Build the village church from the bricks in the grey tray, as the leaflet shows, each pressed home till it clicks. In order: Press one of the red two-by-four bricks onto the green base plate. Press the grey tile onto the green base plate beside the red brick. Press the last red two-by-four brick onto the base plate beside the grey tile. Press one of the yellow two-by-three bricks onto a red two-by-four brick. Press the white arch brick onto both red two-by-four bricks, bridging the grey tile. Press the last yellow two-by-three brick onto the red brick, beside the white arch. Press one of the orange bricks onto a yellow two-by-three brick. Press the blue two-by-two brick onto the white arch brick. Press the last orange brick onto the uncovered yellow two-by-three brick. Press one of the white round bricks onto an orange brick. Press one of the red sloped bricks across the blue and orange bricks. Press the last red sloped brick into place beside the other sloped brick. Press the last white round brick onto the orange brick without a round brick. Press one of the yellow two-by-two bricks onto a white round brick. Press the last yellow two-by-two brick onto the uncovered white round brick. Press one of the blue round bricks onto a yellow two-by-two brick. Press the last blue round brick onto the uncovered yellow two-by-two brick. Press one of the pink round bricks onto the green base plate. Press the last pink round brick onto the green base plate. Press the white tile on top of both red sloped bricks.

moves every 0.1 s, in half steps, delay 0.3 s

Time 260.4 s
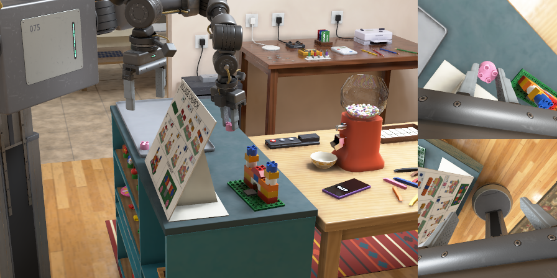C520 R464608604500600500449500414110e412506579 L523661706511599510568500427030e507567753

L528480375499496499500e518472373
L526480373e511484377
L526482376499498499500
L525490380500498500500
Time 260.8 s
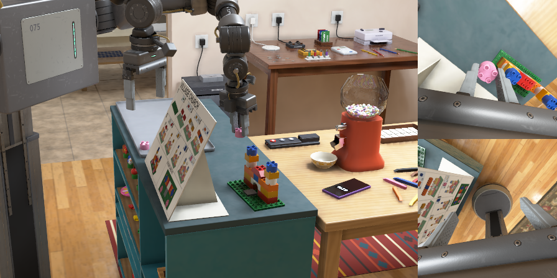C520 R465608604500600500449500414110e412506579 L528658683511599511570500428030e512561728

L523500390500496500500
L520516402
L517528416
L513546432
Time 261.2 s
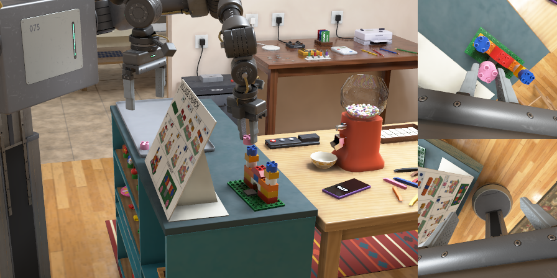C520 R464608604500600500449500414110e412506579 L533656660510599511571501430030e512561706

L513556447
L510568461499498499500
L508574471
L503584483
